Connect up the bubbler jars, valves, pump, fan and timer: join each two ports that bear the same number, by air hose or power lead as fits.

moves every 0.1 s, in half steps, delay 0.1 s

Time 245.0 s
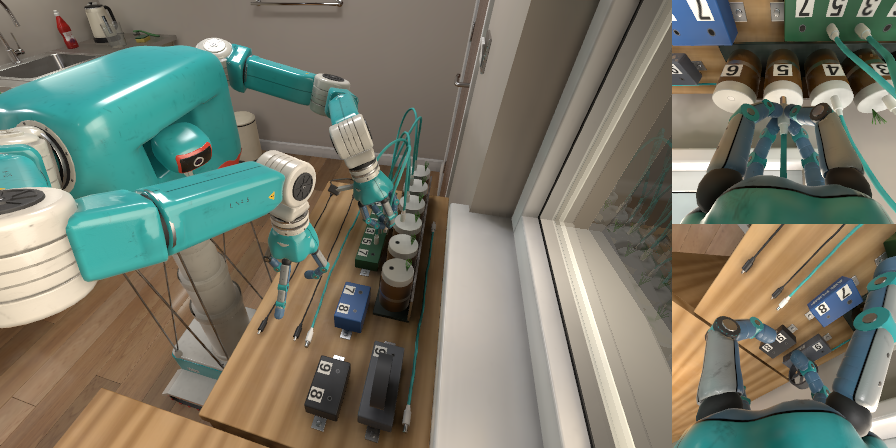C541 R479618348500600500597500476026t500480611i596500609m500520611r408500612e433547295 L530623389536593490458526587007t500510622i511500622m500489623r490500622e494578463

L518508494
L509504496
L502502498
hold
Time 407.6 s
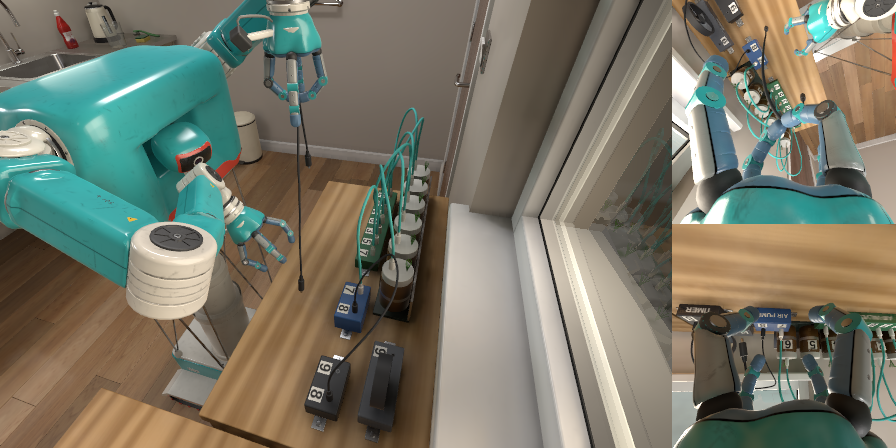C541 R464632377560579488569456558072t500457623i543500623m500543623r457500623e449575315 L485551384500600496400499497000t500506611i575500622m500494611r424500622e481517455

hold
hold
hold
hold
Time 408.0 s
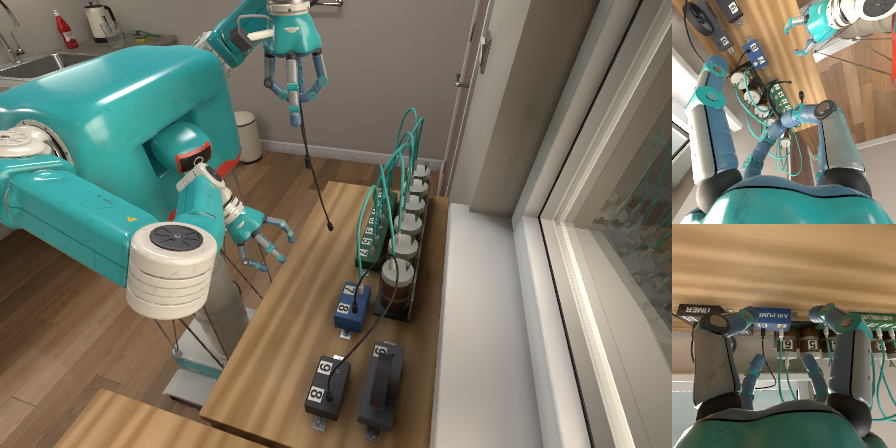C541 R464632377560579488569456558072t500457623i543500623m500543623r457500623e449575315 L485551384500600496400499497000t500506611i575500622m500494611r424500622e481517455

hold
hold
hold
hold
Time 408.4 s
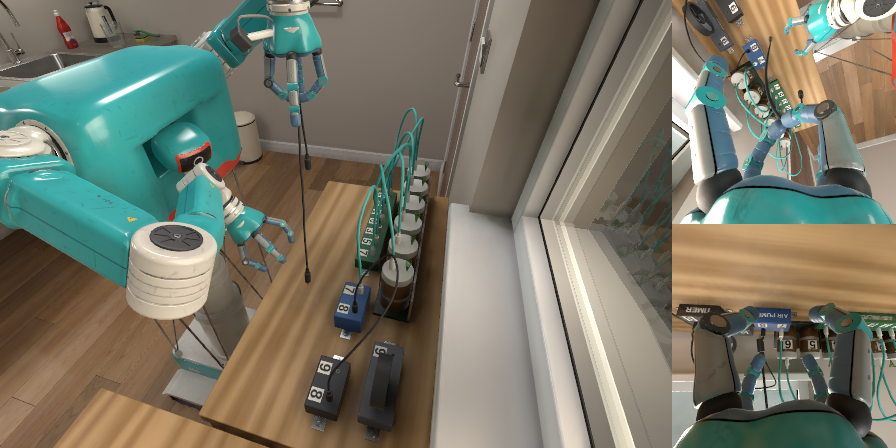C541 R464632377560579488569456558072t500457623i543500623m500543623r457500623e449575315 L485551384500600496400499497000t500506611i575500622m500494611r424500622e481517455

hold
hold
hold
hold
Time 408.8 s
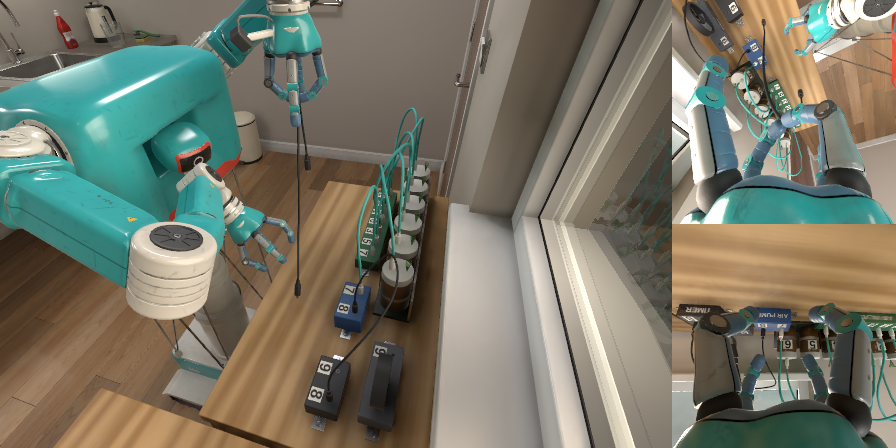C541 R464632377560579488569456558072t500457623i543500623m500543623r457500623e449575315 L485551384500600496400499497000t500506611i575500622m500494611r424500622e481517455

hold
hold
hold
hold
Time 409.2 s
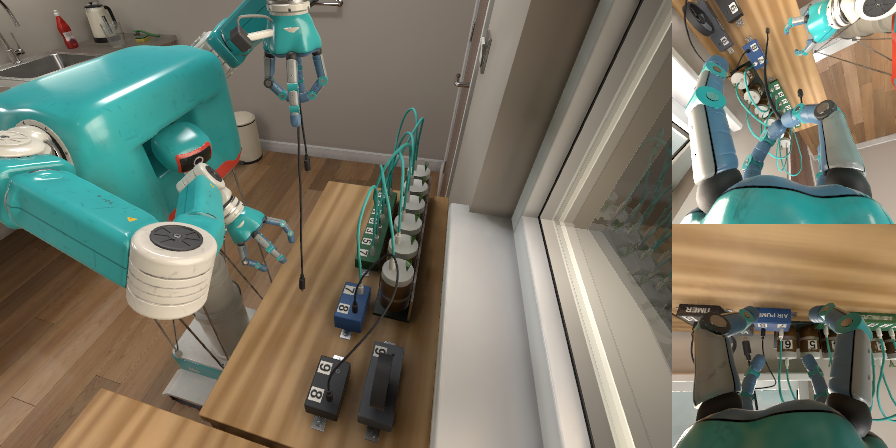C541 R464632377560579488569456558072t500457623i543500623m500543623r457500623e449575316 L485551384500600496400499497000t500506611i575500622m500494611r424500622e481517455

hold
hold
hold
hold
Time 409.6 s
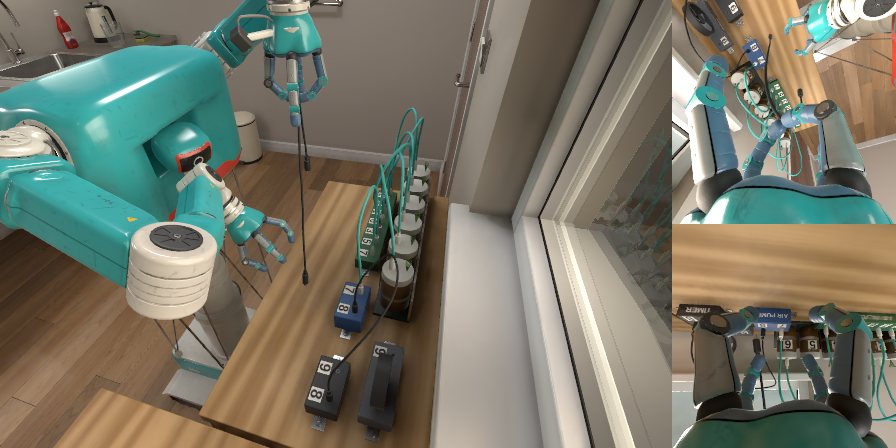C541 R464632377560579488569456558072t500457623i543500623m500543623r457500623e449575316 L485551384500600496400499497000t500506611i575500622m500494611r424500622e481517455

hold
hold
hold
hold
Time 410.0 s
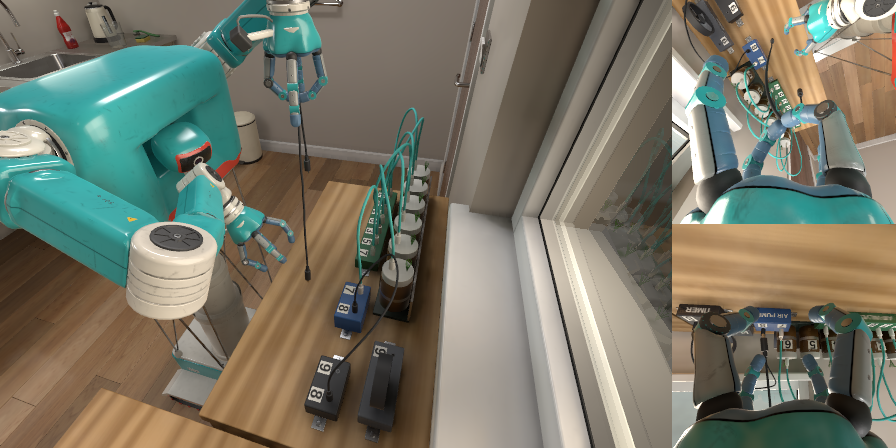C541 R464632377560579488569456558072t500457623i543500623m500543623r457500623e449575316 L485551384500600496400499497000t500506611i575500622m500494611r424500622e481517455

hold
hold
hold
hold
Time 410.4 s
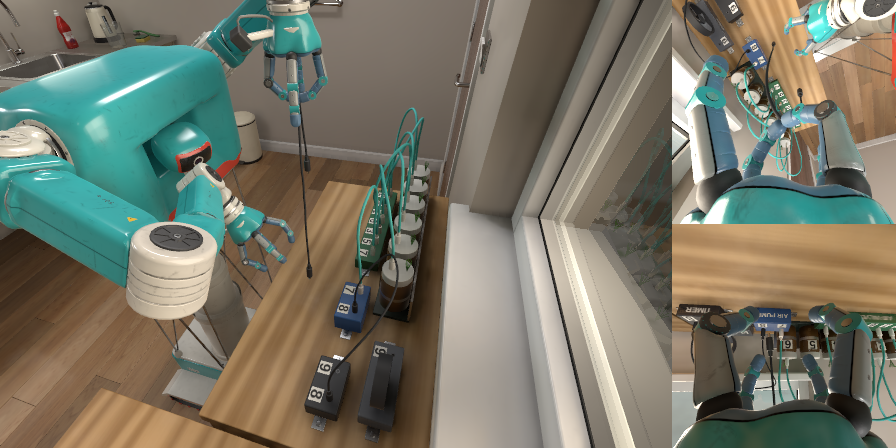C541 R464632377560579488569456558072t500457623i543500623m500543623r457500623e449575315 L485551384500600496400499497000t500506611i575500622m500494611r424500622e481517455

hold
hold
hold
hold
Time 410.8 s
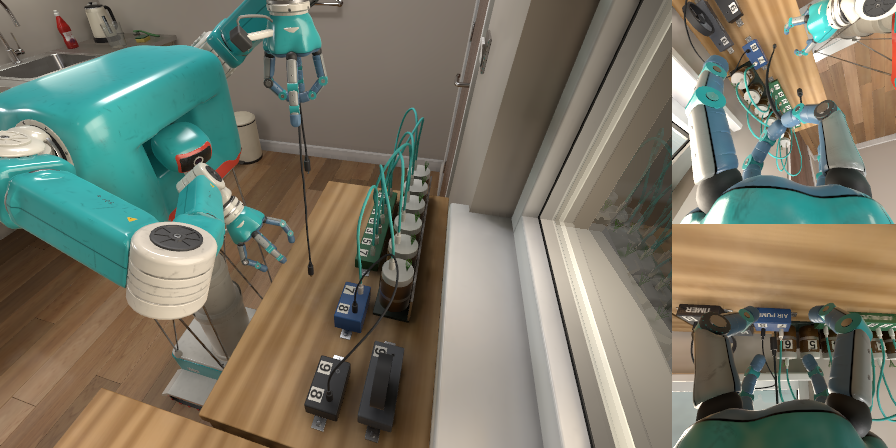C541 R464632377560579488569456558072t500457623i543500623m500543623r457500623e449575315 L485551384500600496400499497000t500506611i575500622m500494611r424500622e481517455

hold
hold
hold
hold
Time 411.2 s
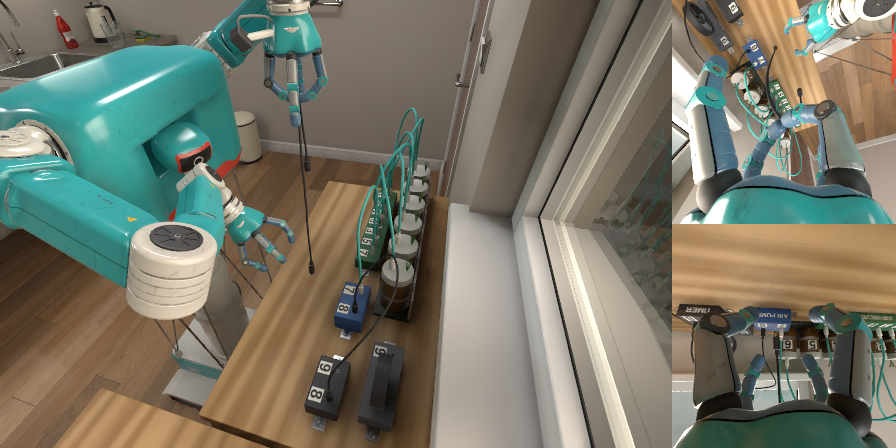C541 R464632377560579488569456558072t500457623i543500623m500543623r457500623e449575315 L485551384500600496400499497000t500506611i575500622m500494611r424500622e481517455

hold
hold
hold
hold
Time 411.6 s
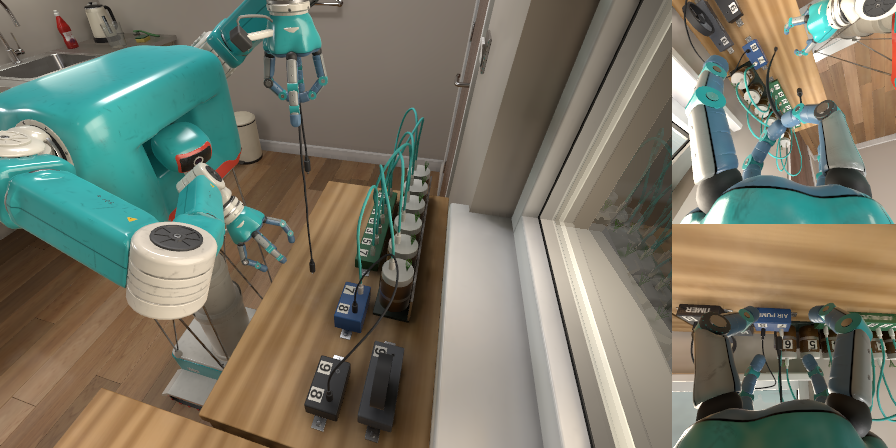C541 R464632377560579488569456558072t500457623i543500623m500543623r457500623e449575315 L485551384500600496400499497000t500506611i575500622m500494611r424500622e481517455

hold
hold
hold
hold
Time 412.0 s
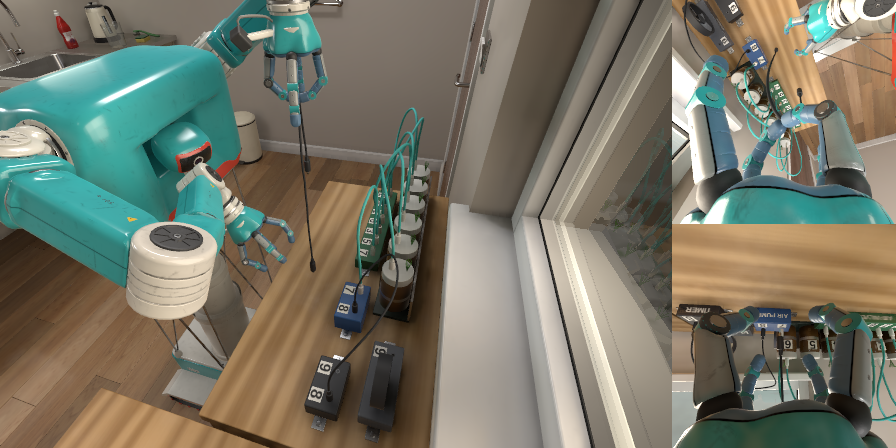C541 R464632377560579488569456558072t500457623i543500623m500543623r457500623e449575315 L485551384500600496400499497000t500506611i575500622m500494611r424500622e481517455

hold
hold
hold
hold
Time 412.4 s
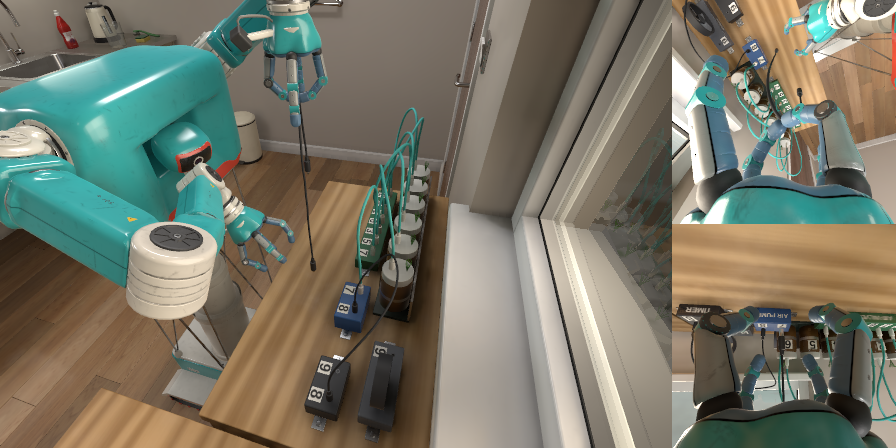C541 R464632377560579488569456558072t500457623i543500623m500543623r457500623e449575315 L485551384500600496400499497000t500506611i575500622m500494611r424500622e481517455

hold
hold
R507498497t500503500i497500500m500497500r503500500
R520498494t500512500i488500500m500488500r512500500
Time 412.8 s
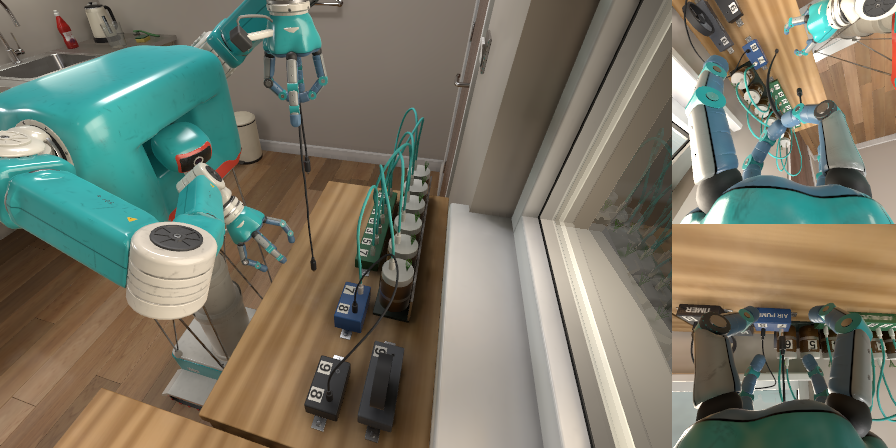C541 R464632377560579488569456558071t500458623i542500623m500542623r458500623e448575315 L485551384500600496400499497000t500506611i575500622m500494611r424500622e481517455

R535498489498500502500t500512500i488500500m500488500r512500500
R544500487t500512500i488500500m500488500r512500500
R548504486t500504499i494500499m500494499r506500499
R550506489t500511497i484500495m500484495r516500495
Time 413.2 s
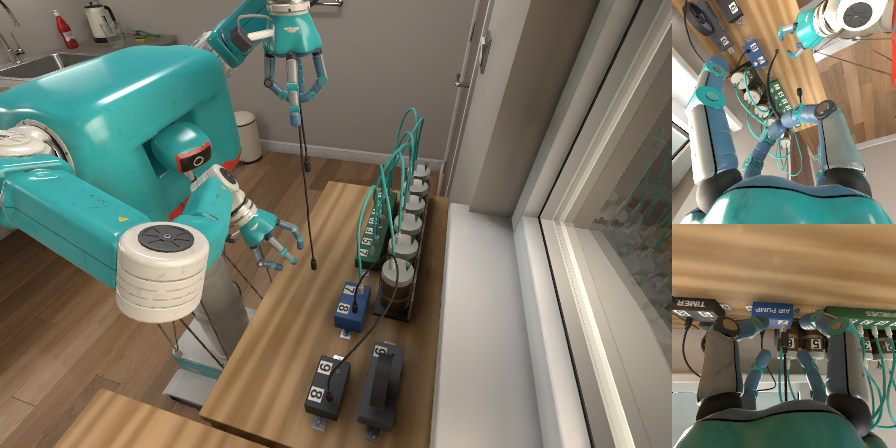C541 R473633374560579487569458559044t500471623i529500623m500529623r470500623e447572312 L485551384500600496400499497000t500506611i575500622m500494611r424500622e481517455

R550508489t500502499i496500499m500496499r504500499
R545508490t500509497i487500495m500487495r513500495
R532506493t500497501i505500502m500505502r495500502e500492498
R521504497t500496502
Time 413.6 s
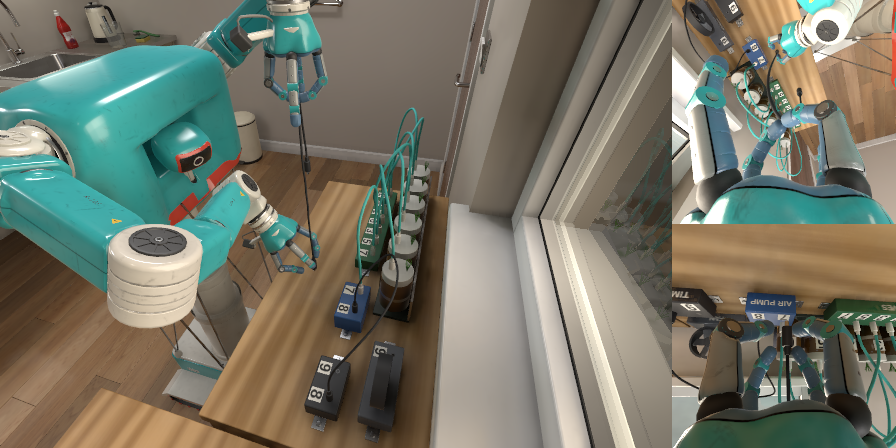C541 R483635372560579487569458559028t500478621i519500620m500519620r481500620e447571311 L485551384500600496400499497000t500506611i575500622m500494611r424500622e481517455

R511500498
Rt500498501
hold
hold
R497498503t500505500i496500500m500496500r504500500
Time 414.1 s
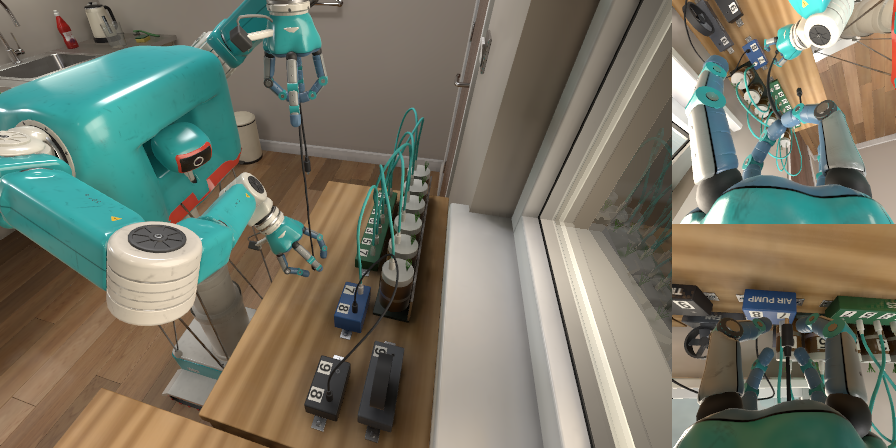C541 R485635372560579487569458559040t500473623i527500623m500526623r473500623e447571311 L485551384500600496400499497000t500506611i575500622m500494611r424500622e481517455

R495498505
R497498505t500505500m500496500r504500500
R497498503t500505500i496500500m500496500r504500500
Rt500505500i496500500m500496500r504500500
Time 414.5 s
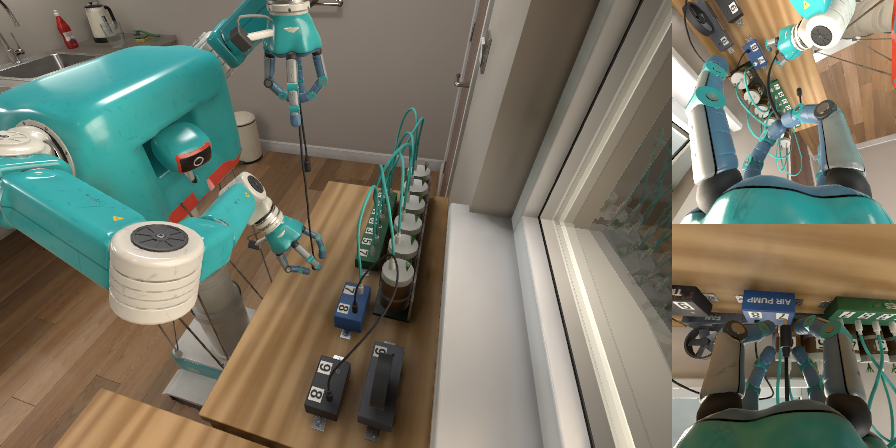C541 R484636372560579487569458559029t500479623i522500623m500522623r478500623e447571312 L485551384500600496400499497000t500506611i575500622m500494611r424500622e481517455

Rt500505500i496500500m500496500r504500500
Rt500505500i496500500m500496500r504500500
Rt500505500i496500500m500496500r504500500
Rt500505500i496500500m500495500r504500500
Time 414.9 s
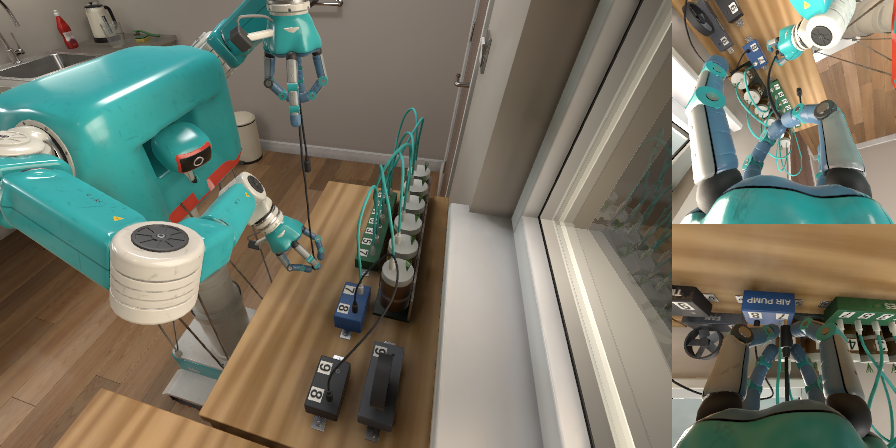C541 R484636372560579487569458559018t500486623i518500623m500518623r482500623e447571312 L485551384500600496400499497000t500506611i575500622m500494611r424500622e481517455

Rt500505500i496500500m500495500r504500500
Rt500505500i496500500m500495500r505500500
Rt500502500i495500500m500495500r505500500
Rt500499500i501500500m500500499r505500500
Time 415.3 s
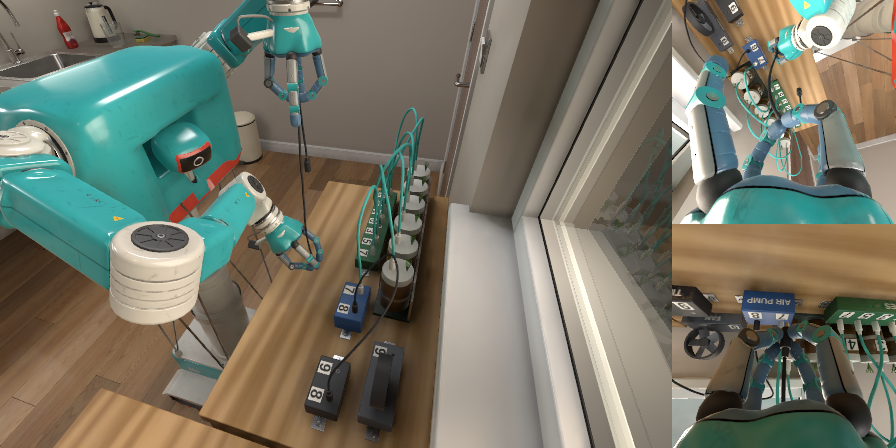C541 R484636372560579487569458559011t500490624i514500623m500514624r487500623e447571312 L485551384500600496400499497000t500506611i575500622m500494611r424500622e481517455

Rt500499499i501500500m500500499r505500500
Rr505500500
Rt500506497i492500496m500492496r506500496
Rt500514492i480500489m500480489r517500488
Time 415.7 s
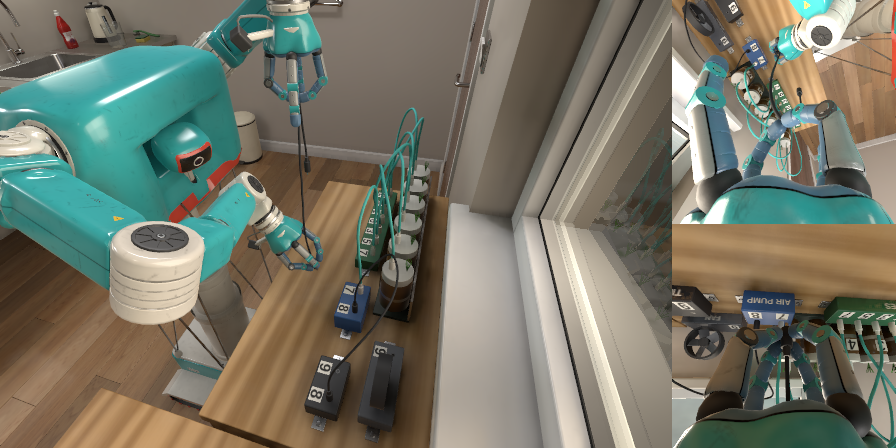C541 R484636372560579487569458559011t500489623i515500623m500514623r491500623e447571312 L485551384500600496400499497000t500506611i575500622m500494611r424500622e481517455

Rt500521487i470500480m500471480r526500479
Rt500521486i470500478m500471479r527500479
Rr525500480
Rt500519487i470500478
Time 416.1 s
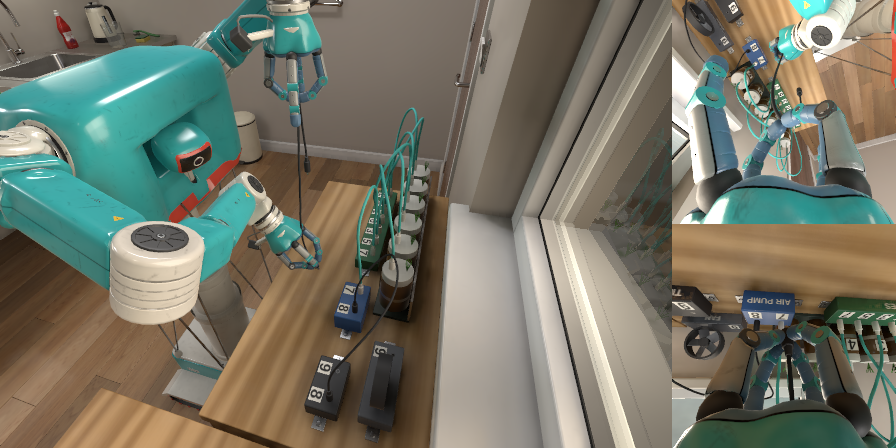C541 R484636372560579487569458559006t500492622i514500622m500511622r494500621e447571312 L485551384500600496400499497000t500506611i575500622m500494611r424500622e481517455

R498496500500500502500r524500481 L498498500
R500494490 L498506498500498500500
R505494479501500504500 L501518494
R507492461503500507500 L503536488500496500500e505512497
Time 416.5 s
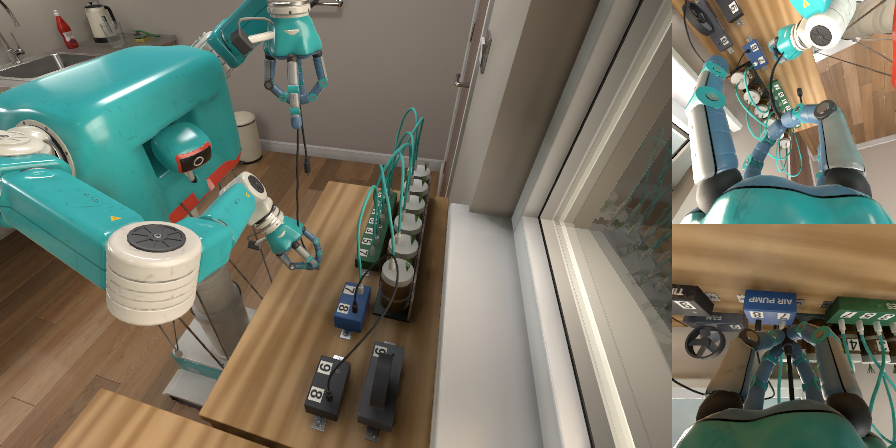C541 R485635370558580487570459559006t500492622i514500622m500511622r494500621e446570310 L486553383500600496400499496000t500506611i575500622m500494611r424500622e481518454

R511488443502500509500 L506552483500496498500
R515488423503498513500 L507568479500494498500
R519490408505498515500 L508582473500494500500
R521494398504500517500r523500482 L511592472498492498500
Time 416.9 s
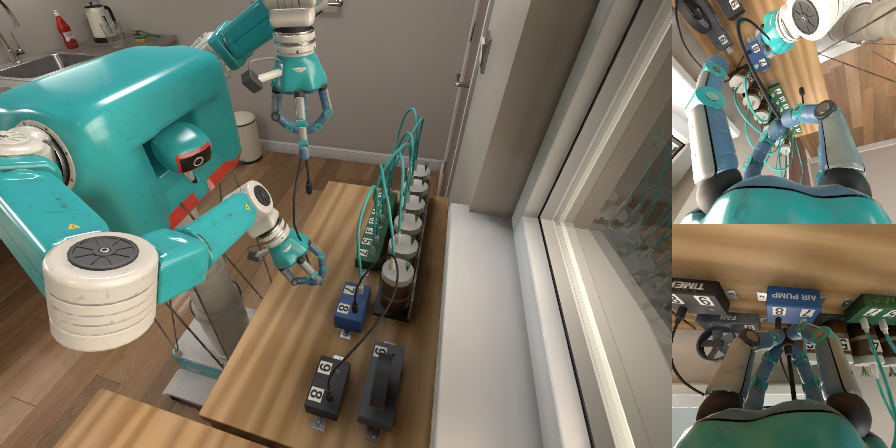C541 R488634355551586490573464558006t500492622i514500622m500511622r494500621e437564297 L487568378500600497400500492000t500506611i575500622m500494611r424500622e483525451

R521500396504500519500e449462452 L511596470498492498500
R521508398504500517500 L511594472500492498500e505546470
R520514402504500517500 L512588474500494500500e502542472
R517522414505500515500 L509574477498494500500
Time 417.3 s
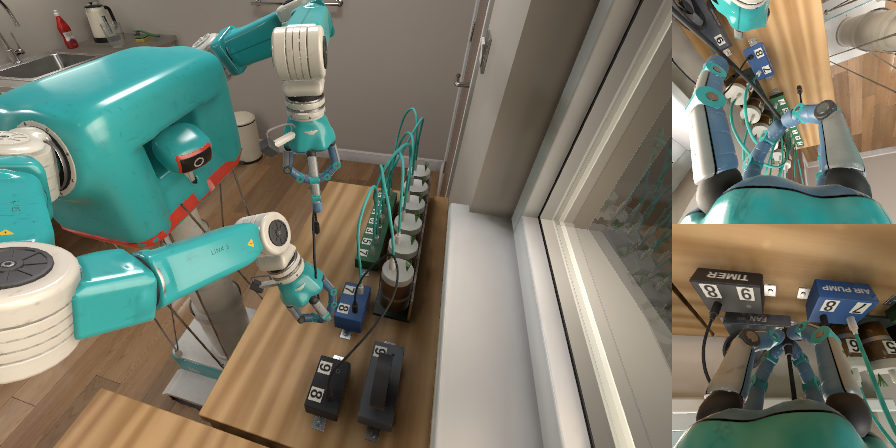C541 R492636333538592493578472557006t500492622i514500622m500511622r494500621e427558289 L490588372501600497401501486000t500506611i575500622m500494611r424500622e485535446

R515528432504498511500 L506560483500496498500
R515530452502498509500 L505540487500496498500
R514530466501500506500i469500477r523500483 L500524490
R510530484 L500512498
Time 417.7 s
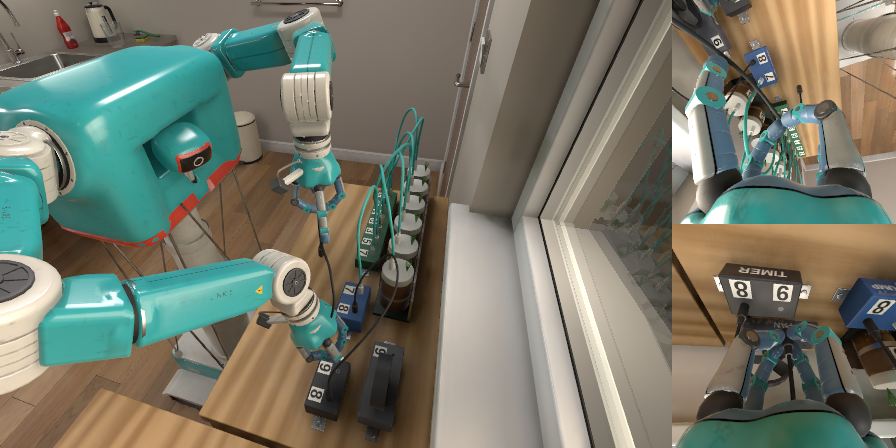C541 R496643321532595495579477557006t500492622i514500622m500511622r493500621e426561288 L492599369502600497401501483000t500506611i575500622m500494611r424500622e484541442

R505526495
R502518498 L498496502
R502510500
R502504502t500520486m501471479r522500484
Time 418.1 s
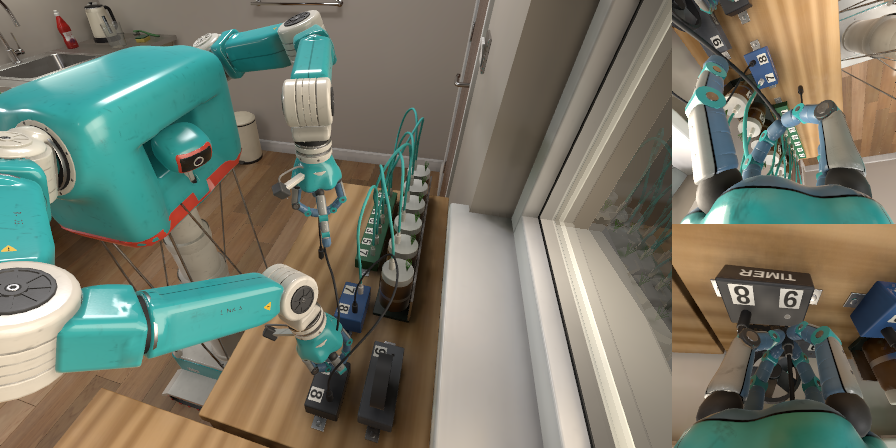C541 R497647320531595495579477557006t500492622i514500622m500511622r493500621e427564289 L492599369502600497401501483000t500506611i575500622m500494611r424500622e484541442

hold
R498496500
hold
hold
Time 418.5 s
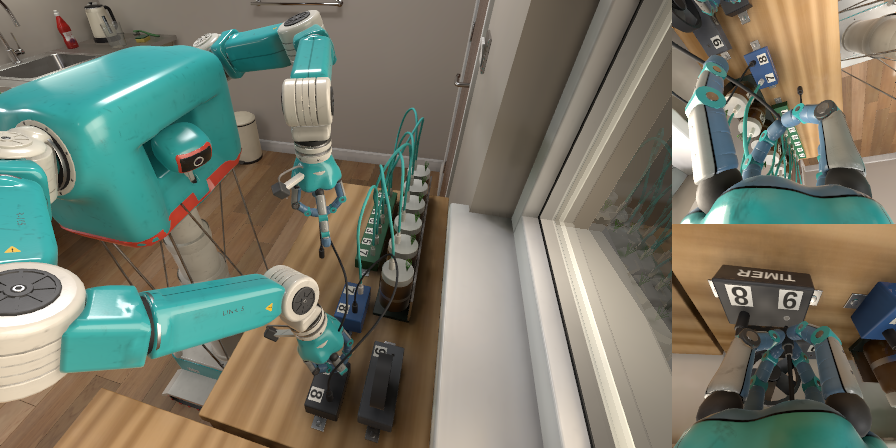C541 R497648320531595495579477557005t500492622i514500622m500511622r493500621e427564289 L492599369502600497401501483000t500506611i575500622m500494611r424500622e484541442

hold
R498500500502500500500
R498504500503500503500
R498508502503500503500m501471479r521501485
R500510502
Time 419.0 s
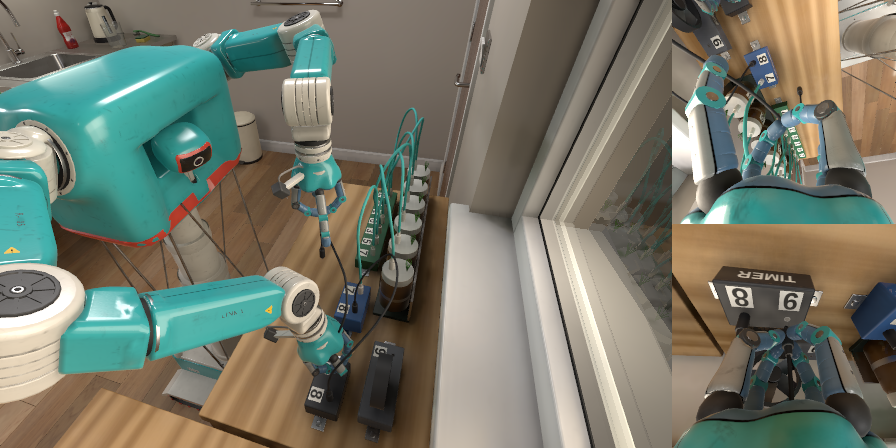C541 R497649320530595496579477556005t500492622i514500622m500511622r493500621e427565289 L492599369502600497401501483000t500506611i575500622m500494611r424500622e484541442

R498510502
R498510502
R498508502
R498508500
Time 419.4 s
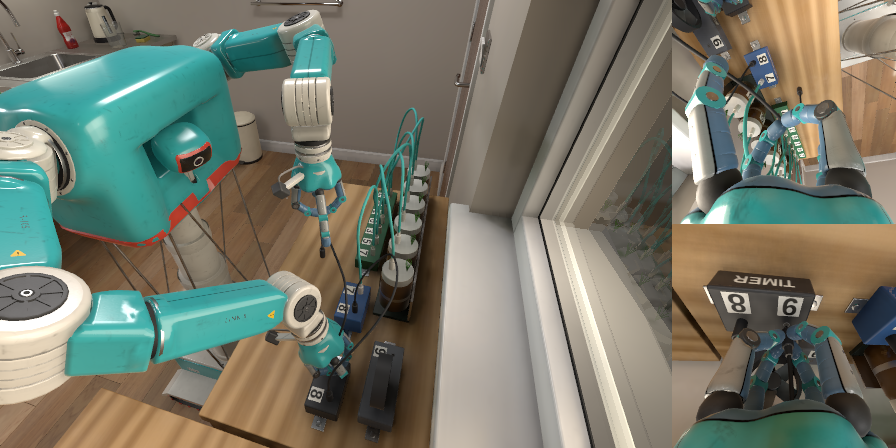C541 R497650321530595497579477556005t500492622i513500622m500511622r493500621e427566289 L492599369502600497401501483000t500506611i575500622m500494611r424500622e484541442

R498508500
hold
Ri468501476m501471478r520501486
hold
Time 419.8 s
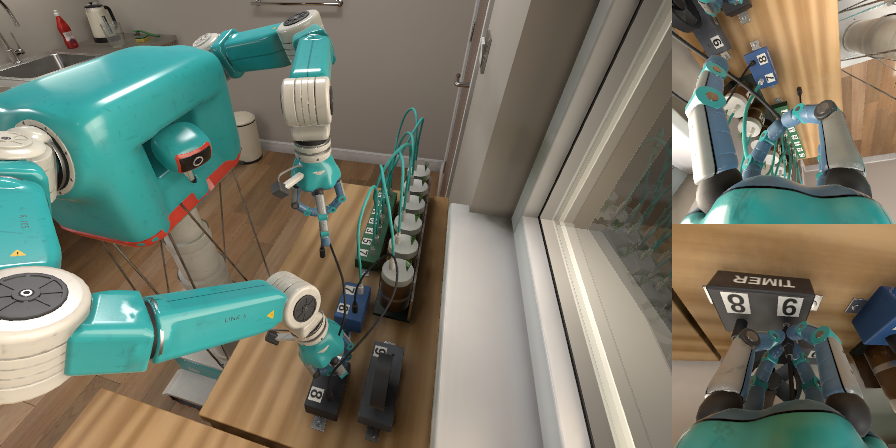C541 R497650321531595497579476556005t500492622i513500622m500511622r493500621e427566289 L492599369502600497401501483000t500506611i575500622m500494611r424500622e484541442

R498510500
R498514500
R498522500
R496528499
R496534499t500519487i470500479m500472480r525500480
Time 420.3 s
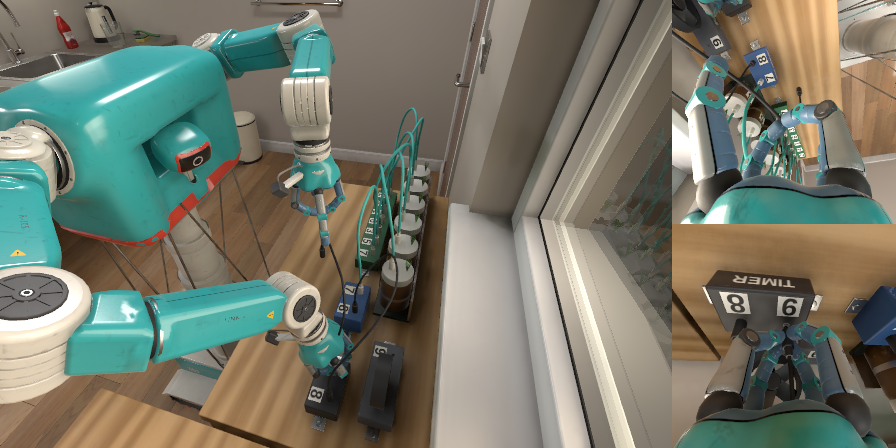C541 R497651321531595497579476556005t500492622i513500622m500511622r494500621e427567289 L491599369502600497401502483000t500506611i575500622m500494611r424500622e484541442

R496530499
R498522498501500504500
R498514498
R498508498
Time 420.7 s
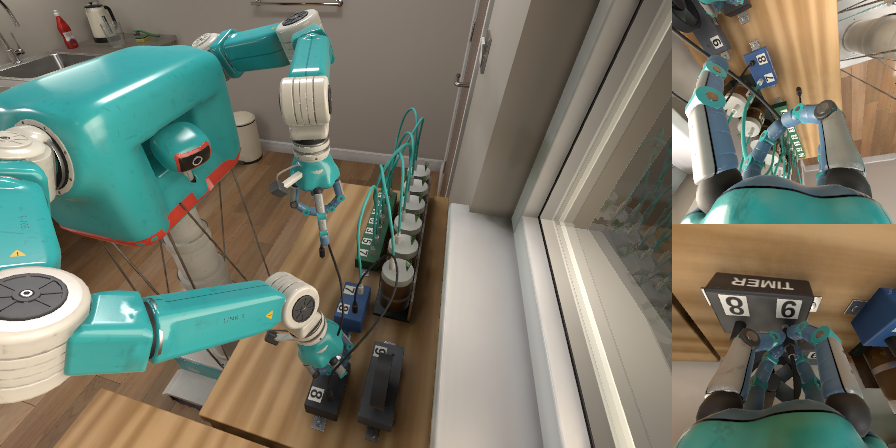C541 R497651321531595497579476556005t500493621i514500622m500511622r494500620e427567289 L491599369502600497401502483000t500506611i575500622m500494611r424500622e484541442

R498506498
hold
hold
R498502498
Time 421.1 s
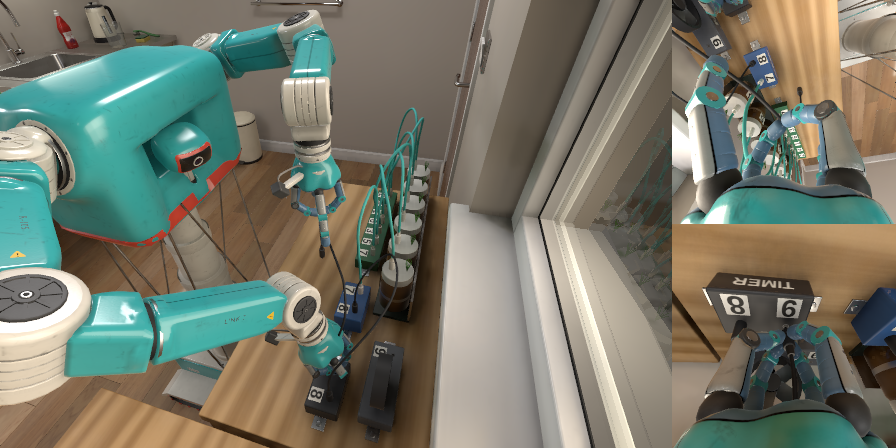C541 R497651321530595498579476556005t500493621i514500623m500511622r494500620e427566289 L492599369502600497401501483000t500506611i575500622m500494611r424500622e484541442

R500496498
R500490498
R500482500
R498480502
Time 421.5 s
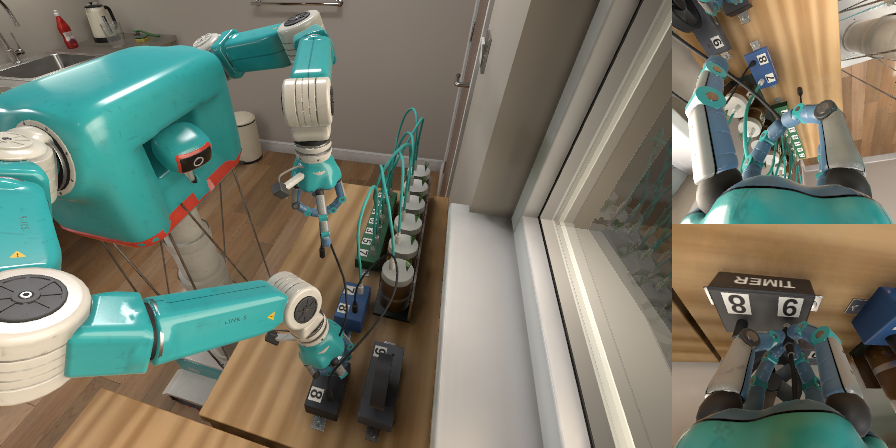C541 R497650320529596497580477556005t500493621i514500623m500511622r494500620e427565289 L492599369502600497401501483000t500506611i575500622m500494611r424500622e484541442

R498482502
hold
hold
hold
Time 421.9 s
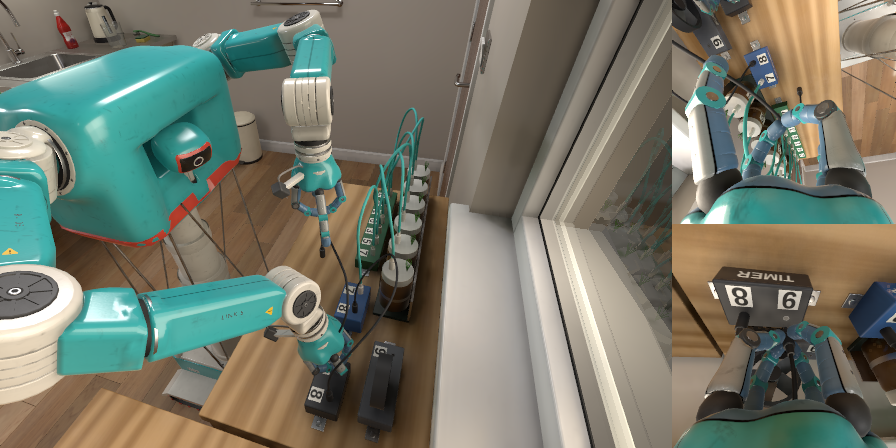C541 R497647321530595497579477556005t500493621i514500623m500511622r494500620e427564288 L492599369502600497401501483000t500506611i575500622m500494611r424500622e484541442

R498500500499500494500
R498502500499500487500
R496506499500500480500
R494508501502500474500e475512484
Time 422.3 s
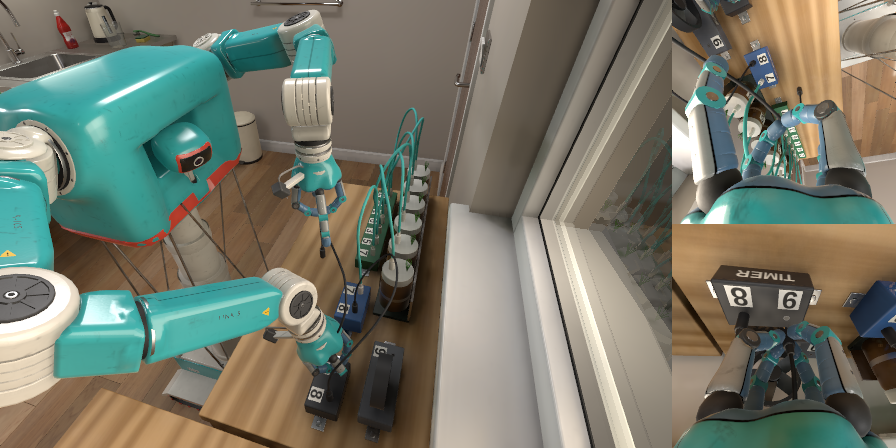C541 R497648320535593497578472556005t500493621i514500623m500511622r494500620e424566287 L492599369502600497401501483000t500506611i575500622m500494611r424500622e484541442

R494506501501500478500
R496502501500500484500
hold
R498498500501500496500
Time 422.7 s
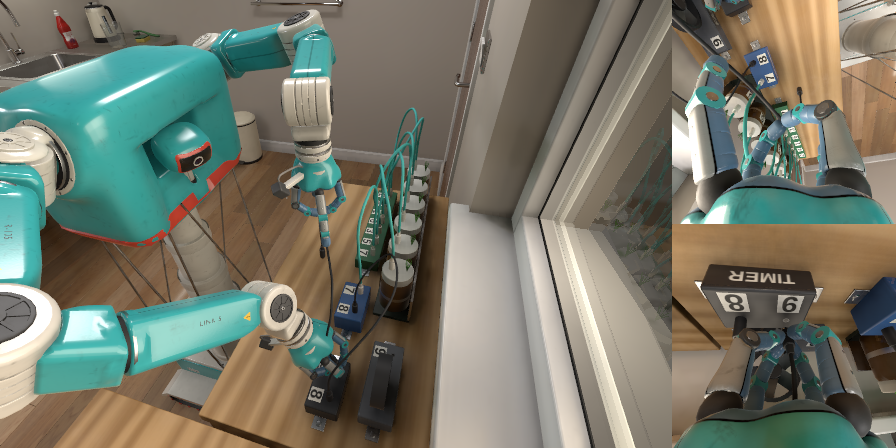C541 R497650321549587497573461556005t500493621i514500623m500511622r494500620e421568285 L492599369502600497401501483000t500506611i575500622m500494611r424500622e484541442

hold
hold
R500500502502500500500
R499504504504500501500
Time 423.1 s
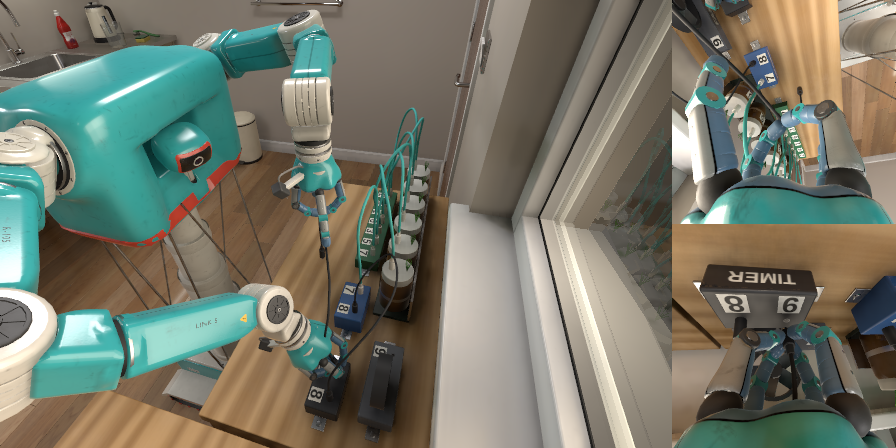C541 R497650320549587498573460556005t500493621i514500623m500511622r494500620e420568285 L492599369502600497401501483000t500506611i575500622m500494611r424500622e484541442

R499508504504500501500
R498510502
R498510502502500502500
R498514500
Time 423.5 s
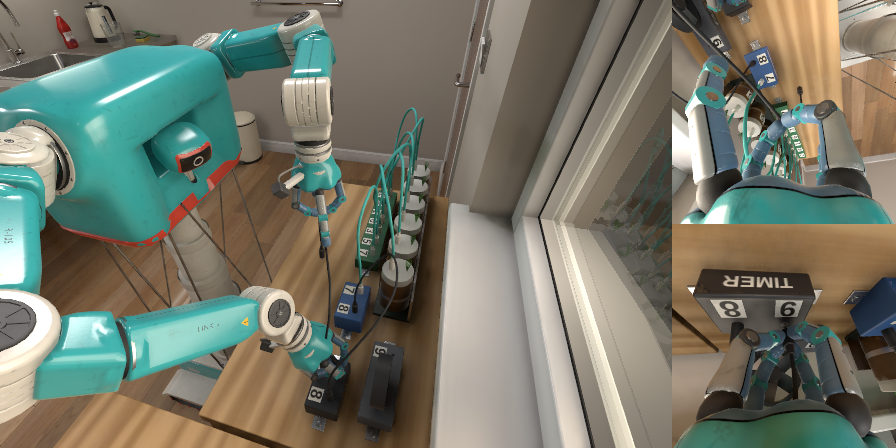C541 R497651321549587500573459555005t500493621i514500623m500511622r494500620e420569285 L492599369502600497401501483000t500506611i575500622m500494611r424500622e484541442

R498516500
R498518500
R498518500
hold
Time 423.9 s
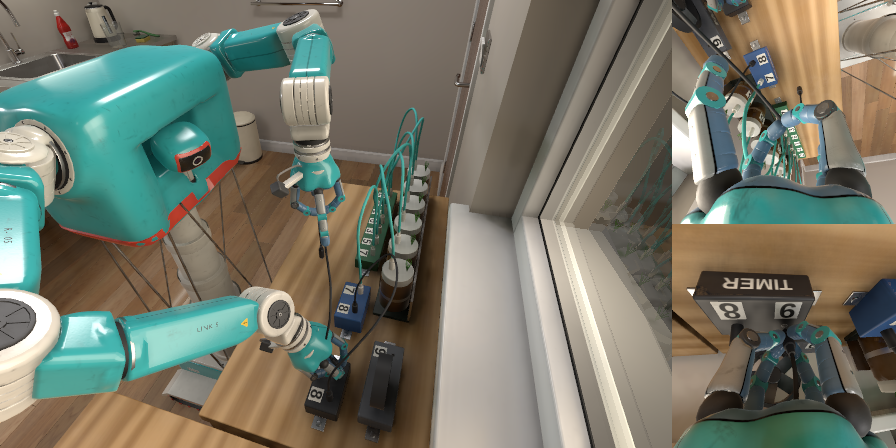C541 R497651321549587500573459555005t500493621i514500623m500511621r495500620e420569285 L491599369502600497401502483000t500506611i575500622m500494611r424500622e484541442

R498518500500500502500
hold
hold
R500510498
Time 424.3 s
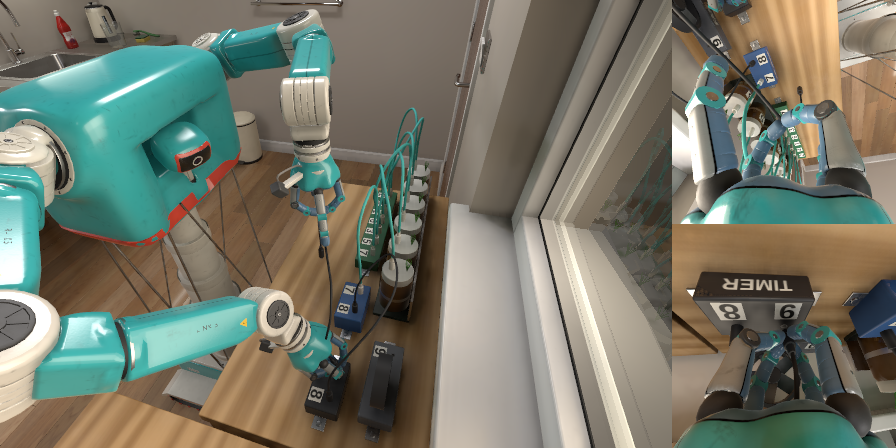C541 R497651321550587500573458555004t500493621i514500623m500511621r495500620e420570285 L491599369502600497401501483000t500506611i575500622m500494611r424500622e484541442

R500502498
R500496500
R498490500
R498490500
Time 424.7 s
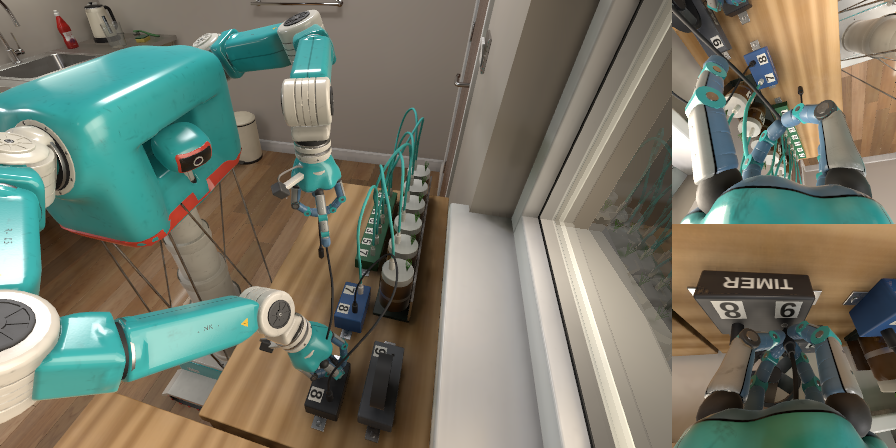C541 R497651321548587500573459555005t500493621i514500623m500511621r495500620e420569285 L492599369502600497401501483000t500506611i575500622m500494611r424500622e484541442

hold
hold
hold
R498492502 L498494502
R495484503 L497490503
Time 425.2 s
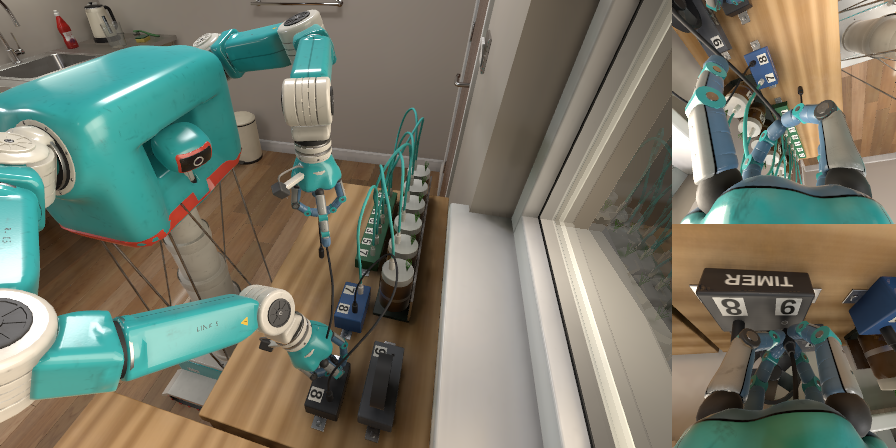C541 R497650321548588500573459555005t500493621i514500623m500511621r495500620e420568284 L492599369502600497401501483000t500506611i575500622m500494611r424500622e484541442

R493478505498500498500 L495482505
R490472506 L494476507500502500500
R489468512497500497500 L496470509
R487466520497502497500 L495466511500502500500
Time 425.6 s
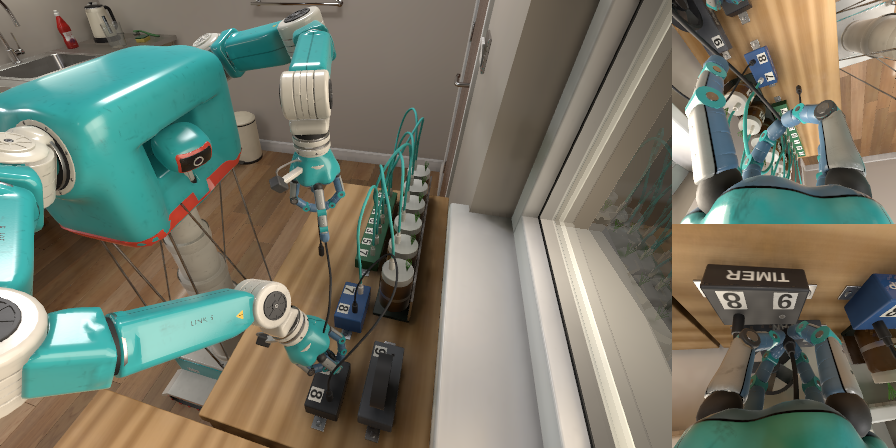C541 R495646322549587499573459555005t500493621i514500623m500511621r495500620e419566283 L491596370502600497401501484000t500506611i575500622m500494611r424500622e485539444

R486464534497502497500 L493460513500504500500
R486464542497500495500 L491454514
R487470550497500495500e518490510 L491452514500504502500
R485476556495502497500e526496514 L493452515
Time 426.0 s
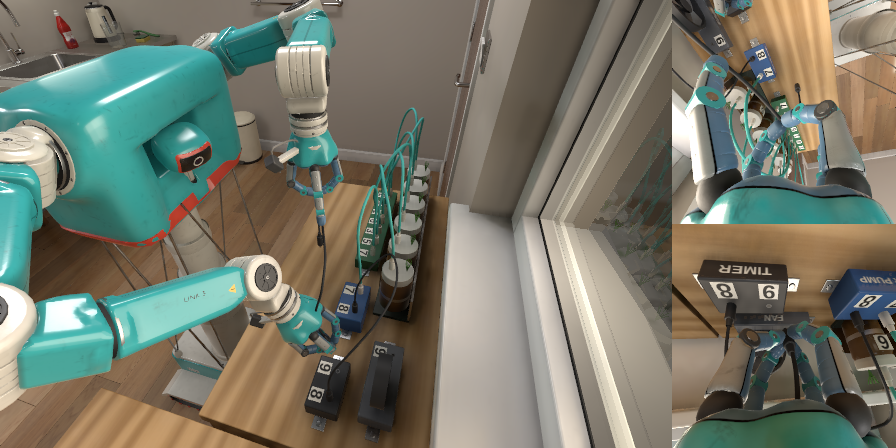C541 R493639329552585497572458556005t500493621i514500623m500511621r495500620e420564284 L490587372502600496401501486000t500506611i575500622m500494611r424500622e485534447

R486478562495502497500e531506519 L495452515500504500500
R485482564497500497500e534512524 L491452514
R487482565497500495500e537508527 L491450514500504500500
R487486565495500495500 L493452515
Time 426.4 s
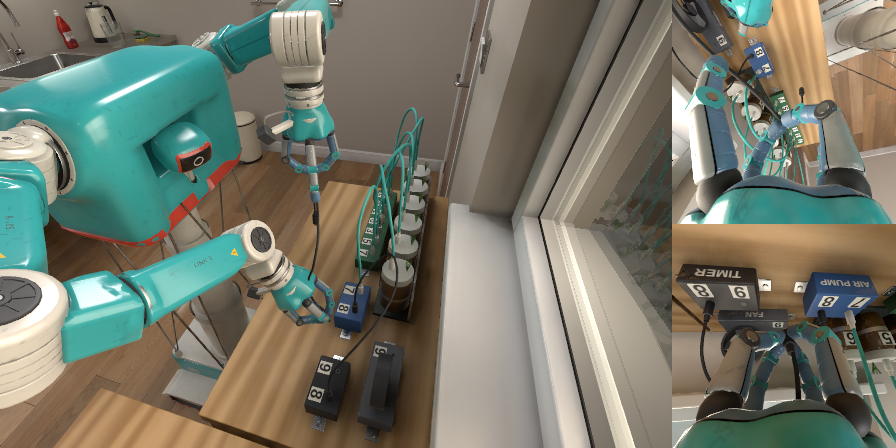C541 R490635342554584494571459557005t500493621i514500623m500511621r495500620e428565289 L489577375501600496401501489000t500506611i575500622m500494611r424500622e484529450

R487490565495502497500 L493452515500504502500
R485494566497502497500 L493454515
R485498566497500495500 L493454515502504500500e492474510
R485500564495500495500 L491452514
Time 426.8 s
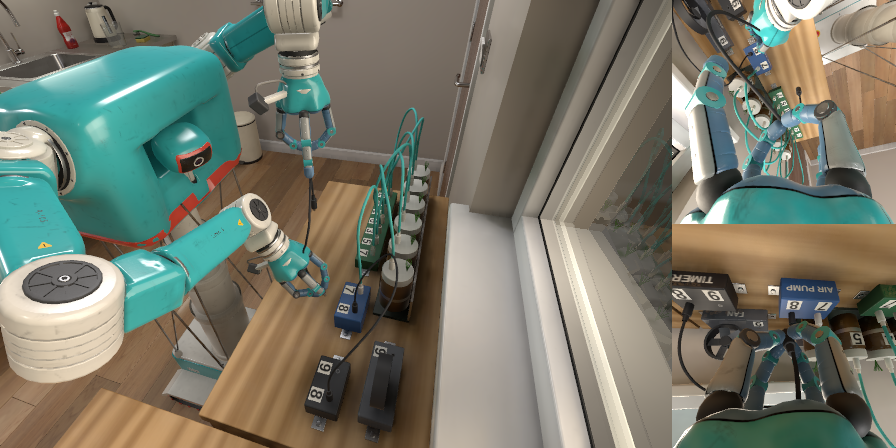C541 R488634356556582491570458557005t500493621i514500623m500511621r495500620e437569298 L488568379500600496400500491000t500506611i575500622m500494611r424500622e483524452

R485502558 L491452514500504500500
R488504553497500497500 L493454515
R490504543497500497500 L493456513500502500500
R491502533 L493460511500502500500
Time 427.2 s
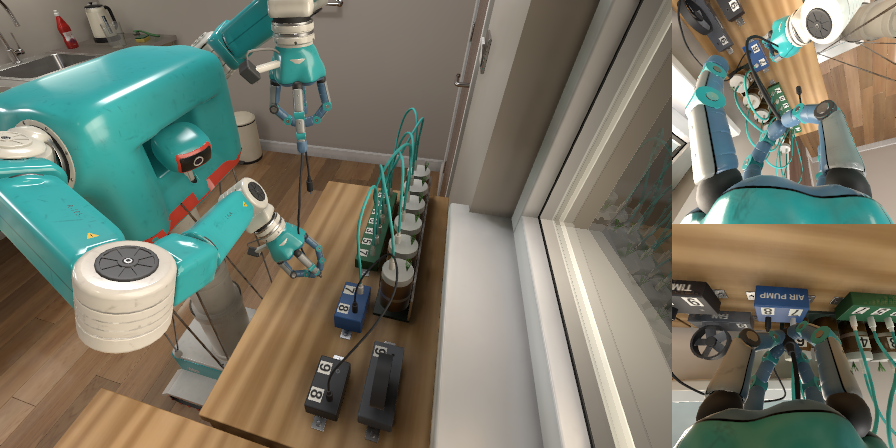C541 R485635368559580488569458559005t500493621i514500623m500511621r495500620e444574307 L486558382500600496400500494000t500506611i575500622m500494611r424500622e482520454

R493500523498502498500 L494468509500504500500
R496500516 L494474507
R498500508 L495482505
L497486503
